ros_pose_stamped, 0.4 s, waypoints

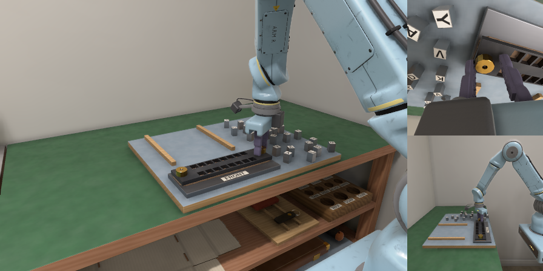R 484 -83 60, 0 -1 -100, -48 88 -1, 33. Camera -37 391 363, 81 -46 -37, -50 -87 0
pose: {position: {x: 0.4843, y: -0.0833, z: 0.0604}, orientation: {x: -0.248, y: 0.969, z: -0.003, w: 0.000}}
gripper: {position: 0.0328}

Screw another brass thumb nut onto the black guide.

pose: {position: {x: 0.4872, y: -0.0838, z: 0.0614}, orientation: {x: -0.306, y: 0.952, z: -0.004, w: 0.001}}
